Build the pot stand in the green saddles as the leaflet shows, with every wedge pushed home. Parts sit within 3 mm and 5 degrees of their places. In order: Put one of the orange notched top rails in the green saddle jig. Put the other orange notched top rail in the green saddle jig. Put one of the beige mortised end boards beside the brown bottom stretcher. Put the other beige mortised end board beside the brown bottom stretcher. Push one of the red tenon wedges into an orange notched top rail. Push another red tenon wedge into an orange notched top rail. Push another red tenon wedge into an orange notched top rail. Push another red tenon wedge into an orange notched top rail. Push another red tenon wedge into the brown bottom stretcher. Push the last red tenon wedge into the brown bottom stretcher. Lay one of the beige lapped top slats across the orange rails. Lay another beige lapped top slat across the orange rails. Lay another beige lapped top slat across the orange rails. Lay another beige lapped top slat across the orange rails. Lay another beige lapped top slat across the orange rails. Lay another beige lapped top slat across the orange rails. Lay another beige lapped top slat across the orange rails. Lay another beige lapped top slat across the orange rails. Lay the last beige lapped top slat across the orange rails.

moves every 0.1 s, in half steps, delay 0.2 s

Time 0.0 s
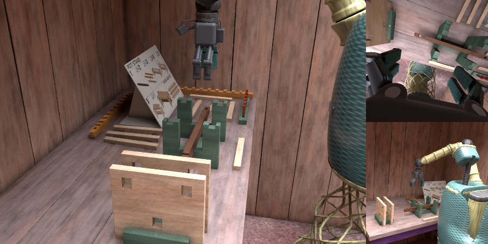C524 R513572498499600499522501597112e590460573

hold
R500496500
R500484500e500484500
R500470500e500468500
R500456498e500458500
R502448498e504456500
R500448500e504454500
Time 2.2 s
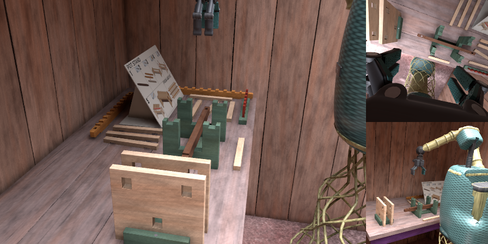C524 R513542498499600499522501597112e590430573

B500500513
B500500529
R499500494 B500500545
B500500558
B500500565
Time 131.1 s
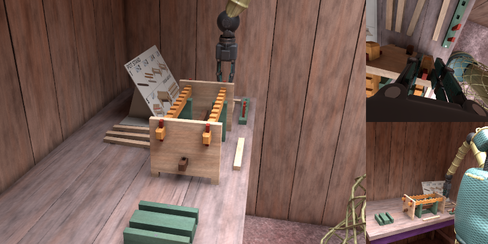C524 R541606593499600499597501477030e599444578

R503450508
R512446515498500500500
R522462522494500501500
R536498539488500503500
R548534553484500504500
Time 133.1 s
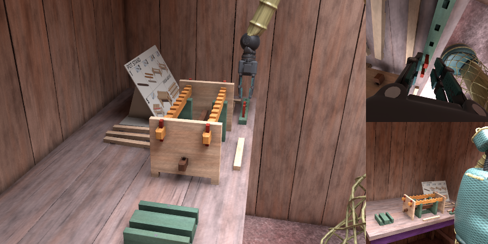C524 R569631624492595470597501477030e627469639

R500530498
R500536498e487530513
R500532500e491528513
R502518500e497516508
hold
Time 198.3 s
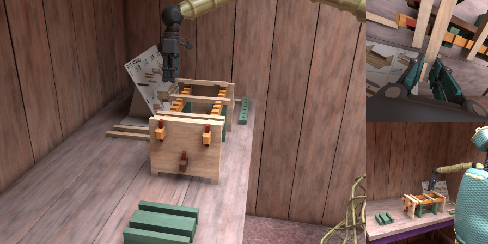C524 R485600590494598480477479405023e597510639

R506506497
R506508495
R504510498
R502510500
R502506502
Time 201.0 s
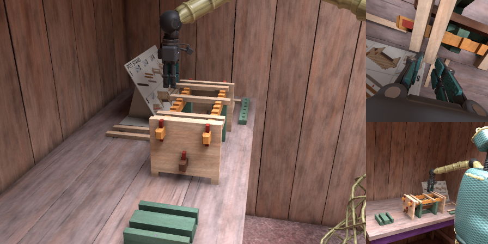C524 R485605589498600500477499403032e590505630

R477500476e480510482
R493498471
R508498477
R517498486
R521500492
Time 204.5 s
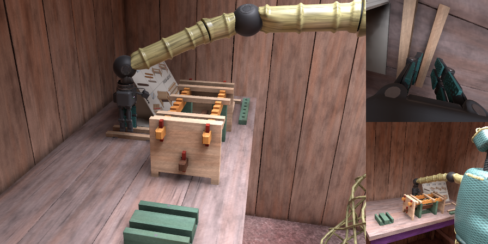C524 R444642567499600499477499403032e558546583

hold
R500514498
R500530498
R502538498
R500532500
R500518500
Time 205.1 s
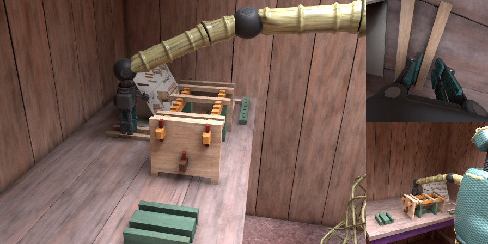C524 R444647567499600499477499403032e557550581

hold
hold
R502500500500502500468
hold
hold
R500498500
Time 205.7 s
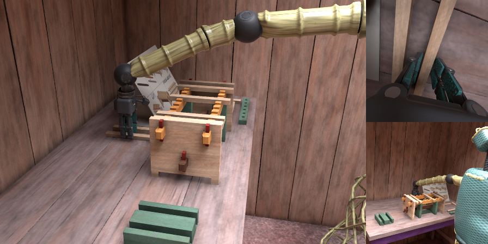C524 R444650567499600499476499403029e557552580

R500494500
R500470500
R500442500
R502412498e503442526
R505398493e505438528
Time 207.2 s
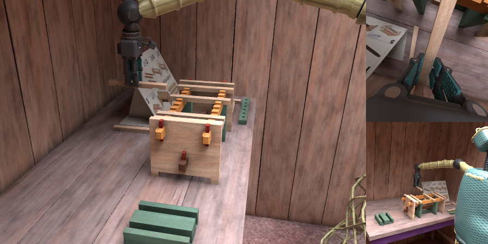C524 R454592559499600503476503403023e565510594

R581482429506500495500
R581490427508500495500
R583496427508500495500e513460491
R585500427508500497500e509466489
R581508429508500497500e506470483
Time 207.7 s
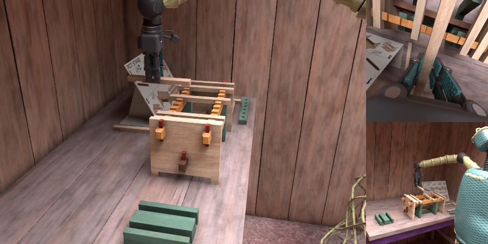C524 R475585541501599511476510403023e571493596

R581520429508500495500e500476476
R572536436506500495500
R561552446506500497500
R541558466
R520552482
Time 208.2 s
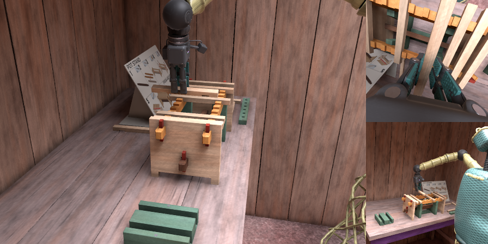C524 R496590523503598517476518404023e573485591

R507532493
hold
R500498500500500500500
hold
hold
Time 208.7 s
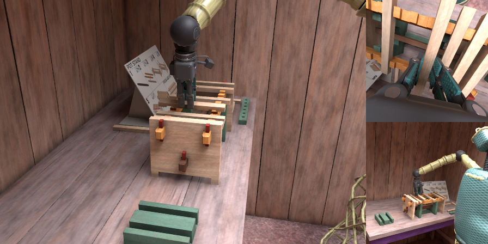C524 R500599520503598518476519405023e570488587

R500504500
R502508500
R504510500e496512504
R502510498
R500510498
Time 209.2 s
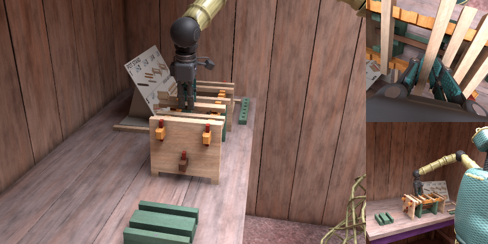C524 R500601520503598518477519405023e570488587

R500506496
R500504498494500501500
R500504502484500504500
R503506506479500506500
R503508506477500506500
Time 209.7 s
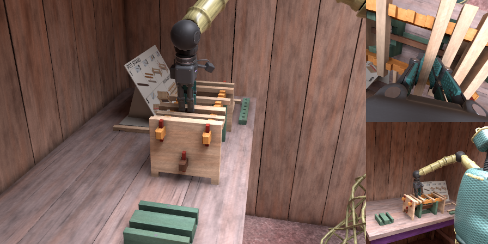C524 R500603519502599514476514404023e570491591

R502508504478500504500
R502506502
R504502502496500500500
R506502497
R506502497
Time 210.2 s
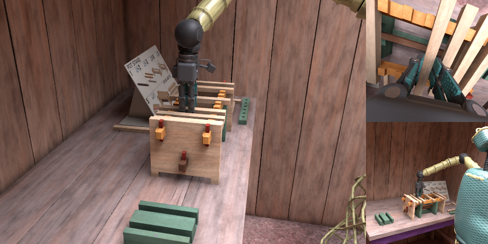C524 R501604520499600499476499403023e574494601

R506504497
hold
R504504500
R500504500
R500504500
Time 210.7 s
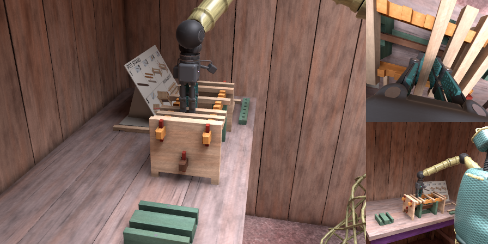C524 R501605520498600499476499403023e574494601

hold
hold
hold
R500500500500500500510
R500500500500500500508
hold
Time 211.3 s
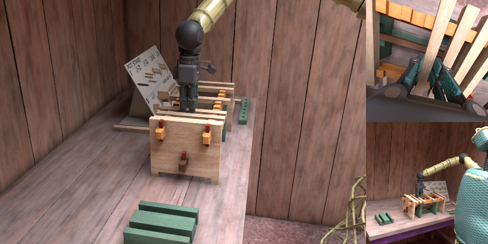C524 R501605520499600499476499403023e573494601

hold
R502488500
R502464502e511486509
R502444518500508500500e522476522
R505440548500518500500e536468537
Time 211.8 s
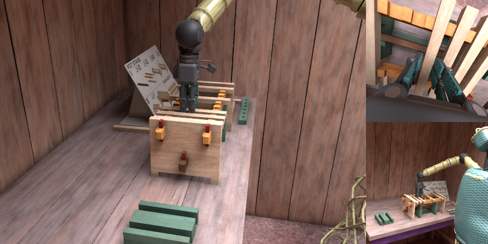C524 R502602521499600499476499403031e574493601

R508448576500528500500e545468550
R511466591500534500500e550478557
R512478599500538500500e550484557
R510488601502538498500e548488553
R510494601502538498500e545492552
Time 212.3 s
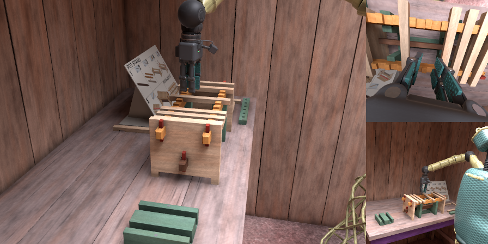C524 R503591538498600499455498411031e584487611

R512498601502538500500e547496551
R512502601500538500500e547498549
R512504601500538500500e545502546
R510504601502538500500e545504544
R512508599502538498500e542506542
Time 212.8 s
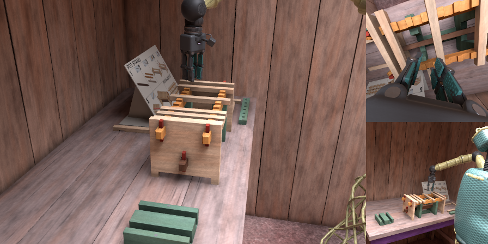C524 R507590568498600499424498435031e599485629

R512510601502538498500e540506538
R510510601502538500500e540506536
R512510601502538500500e540510536
R512512599500538500500
R512516599500538500500
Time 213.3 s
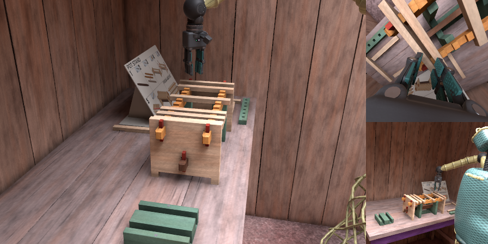C524 R509593593499600500407499463031e608487638

R512520599502538500500e533516529
R512528597502538500500e527522527
R510544596502536500500e521526524
R509558590502534500500e512530521
R508572578500530500500
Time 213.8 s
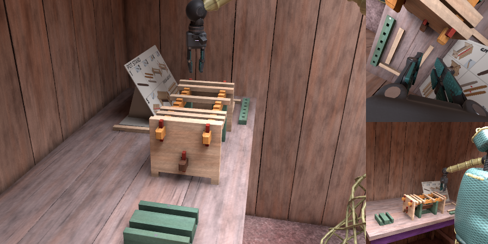C524 R512599621499600500400499498031e618491647

R509584565500524500500
R507594550502518500500
R506600536502514502500e480548504
R504606524502510502500e476554502
R503598512500506502500e474550499
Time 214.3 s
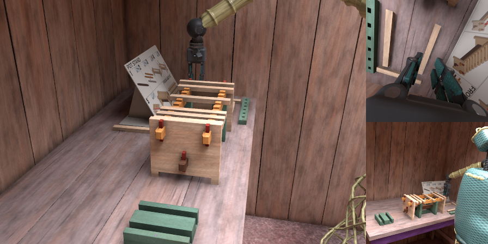C524 R514624640500600500403500523031e616505651

R500578504e476540496
R500550498e483524496
R500520496e490512497
Re498504500
R500498498
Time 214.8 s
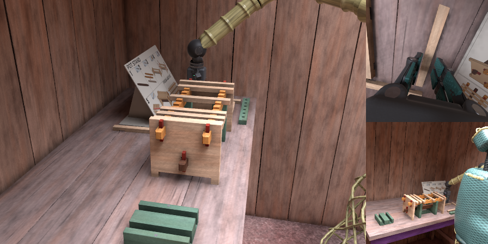C524 R515642642499600500403500526031e611514650

hold
R500506500
R502520498
R502532498
R500534498
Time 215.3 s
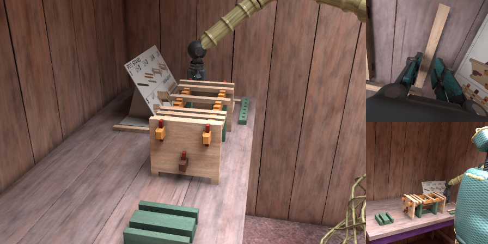C524 R515644642499600500403499525031e611515650

R500526498
R500512498
hold
hold
hold
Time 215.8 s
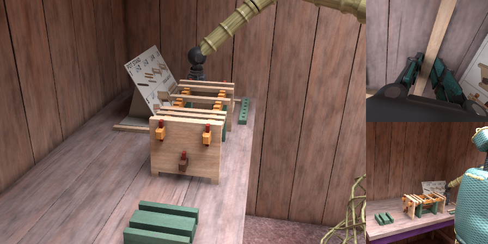C524 R515650642499600500403499525031e609517649

R500498500500500500469
hold
hold
hold
R500486498
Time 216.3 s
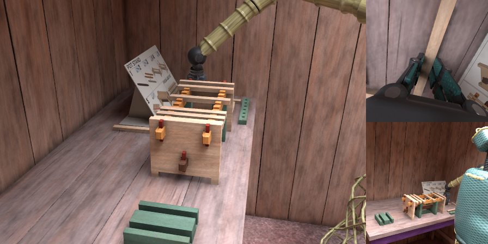C524 R515650642499600500403499525023e609517649

R500462498e513482505
R500432498e523468508
R502406498e531454509
R502394498e533452509
R500392498e533452507
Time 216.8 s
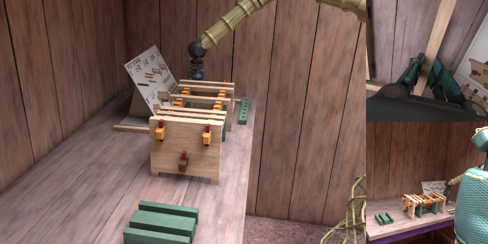C524 R515637642499600500403499525023e613511651

R500394496500502498500e526454501
R497392492500504498500e528452499
R498394484500506498500e526454497
R497394474502508500500e523450494
R498398462502514500500
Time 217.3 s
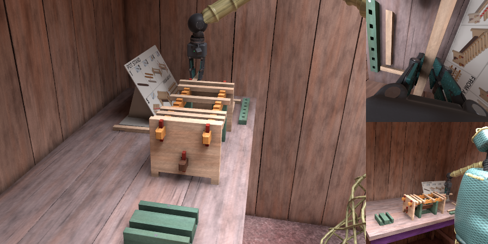C524 R514611641499600500404499527023e621500652

R499408446500520500500
R495418432500526502500
R496430418502530504500e497448472
R495444410502534504500e491452467
R494458406502536504500e482450460
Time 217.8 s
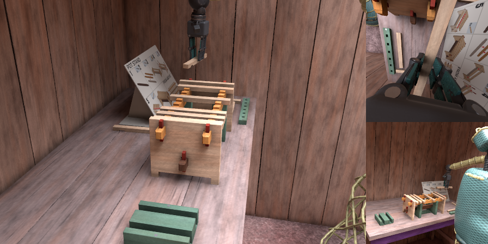C524 R514587628497600501410497544023e625486648

R494472404502536502500e475452454
R496482404502536502500e469454451
R496490404502536504500e466456445
R496496406502536504500e464458441
R496502404502538504500e459462436
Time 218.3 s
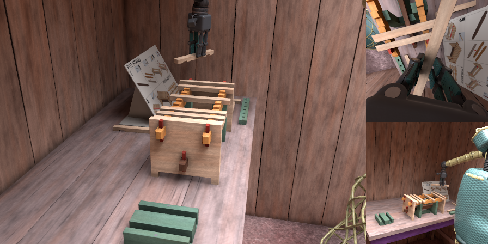C524 R513578603495600505430493571023e620472636

R494504404504536504500e457462432
R494508404504536504500
R496510406504536502500
R496512406502536502500e453474418
R496512406504536502500e453480418
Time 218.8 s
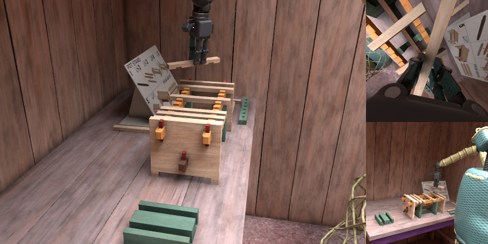C524 R512580577495599511459488590023e608461618

R496516406504536502500e453482412
R494518406504536502500e452484406
R496522404504536502500e454492406
R496526404504536502500e454498404
R497536408504536500500e452506404
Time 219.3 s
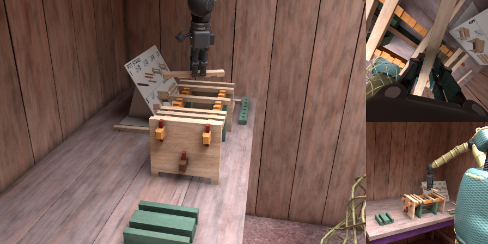C524 R511585549499599516495483598023e593455588

R497546412504534500500e452516406
R498554426504528500500e456524422
R499552454502518502500
R498538480500508502500
R502520496
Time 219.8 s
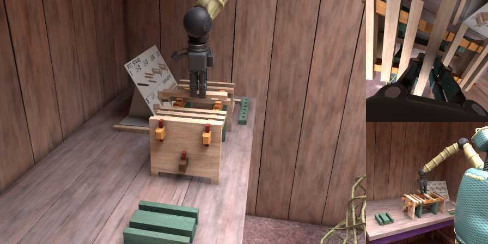C524 R510596529504598520521480596023e583458568

R502504498498500500500
hold
hold
R500500500
R500504500
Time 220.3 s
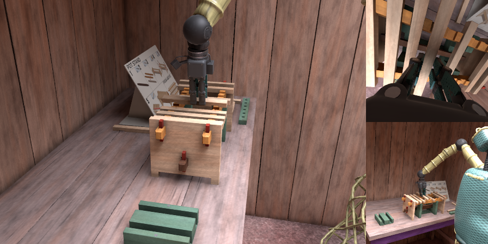C524 R510600527504598519523480595023e580461565

R502510500
R502512500
R500510498
R500504496
R500502498496500500500
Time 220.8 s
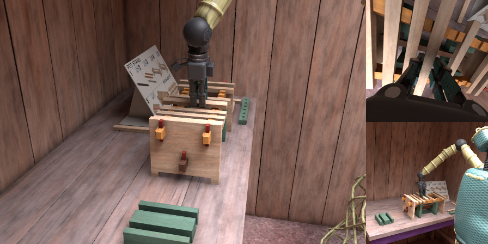C524 R510602527504598519523480595023e579462564

R502504500486500503500
R502508504479500506500
R503510506477500506500e510516575
R500508504478500504500
R502506502484500504500
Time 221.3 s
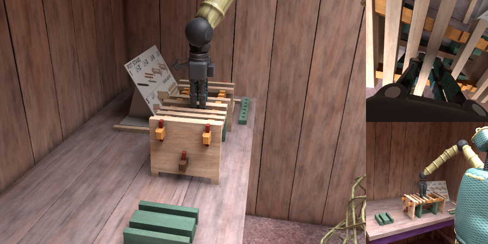C524 R510604528501600507523494597023e580464575

R504502500
R504502498
R504502498
R504502498
R506500497
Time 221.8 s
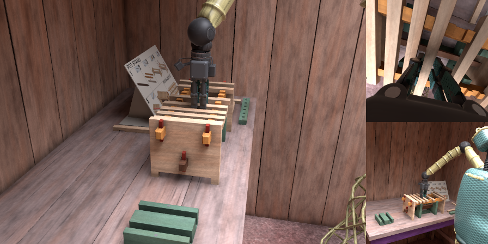C524 R511605528499600500523500597023e581465581

R504502500
R502504500
R500504500
hold
hold
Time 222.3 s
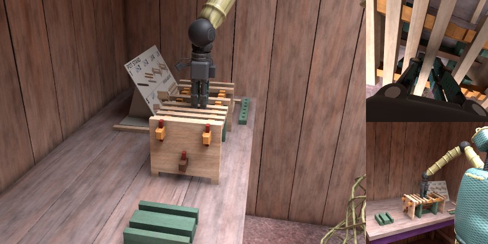C524 R511605528499600500523501597023e581465581

hold
R500498498500500500510
R500500498500500500508
hold
hold
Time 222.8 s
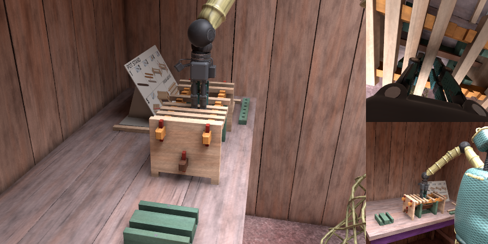C524 R511605528499600500523501597032e581465581

R500490500
R502466502
R505440506500504500500
R510418521500510500500e545458526
R518414540500518498500e556454538
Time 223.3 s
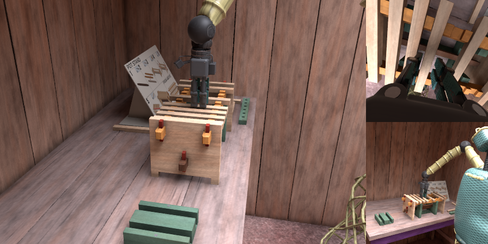C524 R511599529499600500525501597031e584462582

R527428564500528498500e563454542
R532450577500534500500e562458540
R537472583500536500500e556466537
R537484585500538498500e550474533
R535496583502538498500e543480530
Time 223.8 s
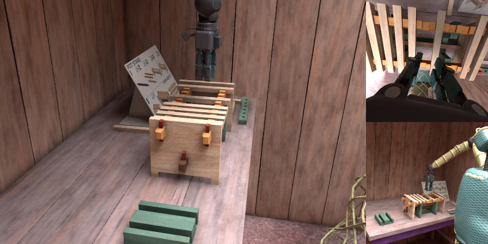C524 R517583543499600499545501589031e597452590

R534504581502538500500e539484526
R537510583502538500500e537486524
R537512583500538498500
R536516581500536498500
R537520583502536500500
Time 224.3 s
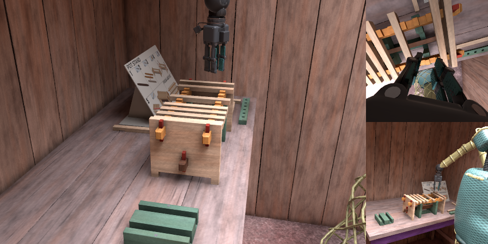C524 R528584568499600499576501565031e611446601

R537524583502538500500e524494520
R537524583502538500500e523500524
R537530583500536500500
R537536583500536500500
R534540581502538500500
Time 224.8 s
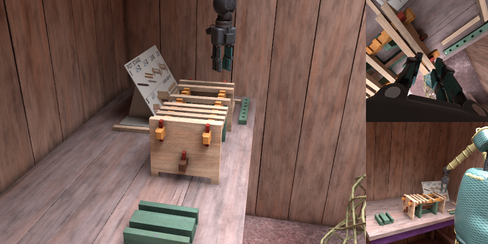C524 R538591591499600499594501535031e618445607

R534546581502538500500e500514520
R536556579502536500500e495522527
R534566577502534500500
R531574571502532500500
R526580562500528500500
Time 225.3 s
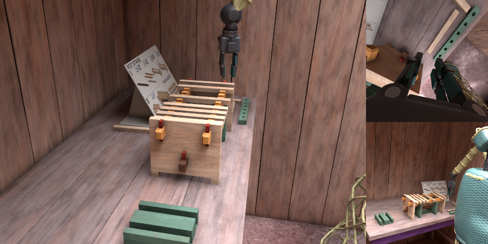C524 R546603611499600499600501504031e619448612

R523586550500524500500e462552526
R520594542502518500500e454558521
R515600531502514500500e447566515
R510596519500510500500
R505578508
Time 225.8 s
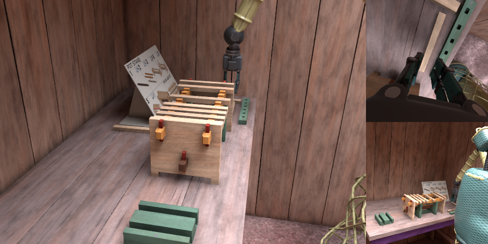C524 R552627626499600499598500481031e609461619

R502552502
R502524498502500502500
R500506498
hold
hold
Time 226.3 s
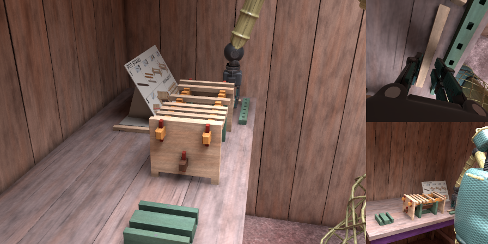C524 R553643628499600500598501478031e600474621

R500514500
R500530500
R500534498
R500530498
R502516498
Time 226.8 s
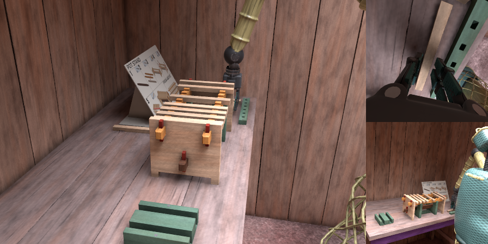C524 R553647628499600500598501478031e598477621

hold
hold
hold
R500500500500500500469
hold
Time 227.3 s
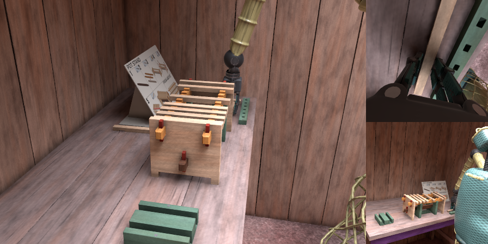C524 R554650628499600500598501478031e595480621

hold
hold
R500494498
R500472498e521482508
R500446500e535460507
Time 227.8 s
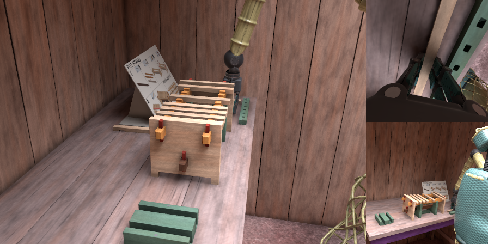C524 R554650628499600500598501478023e595480621

R502418500
R500400498
R500394496
R495392494500496498500e565432491
R493394489500492496500e566438493
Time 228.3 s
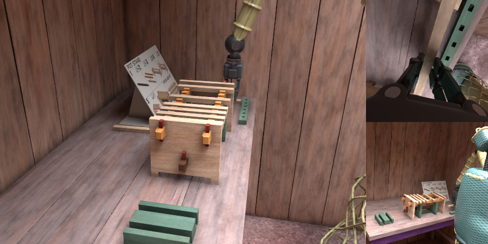C524 R554631628499600500598501478023e605467621

R490398481500486496500
R481402470500478496500
R476408458500472496500
R473426452499468494500e527474491
R473442450499464494500
